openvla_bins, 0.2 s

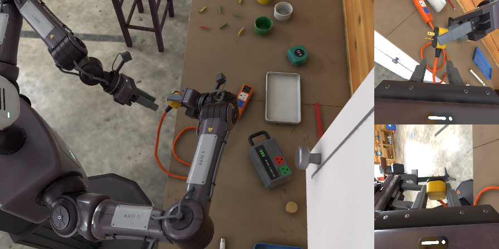R -34 -75 1135, -67 -14 73, 65 37 66, 36. L -107 -66 1125, 79 41 47, 25 48 -84, 42. Camera 2073, -5 -41 -91

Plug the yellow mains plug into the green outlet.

138 129 123 118 150 174 0 122 125 121 129 129 128 97
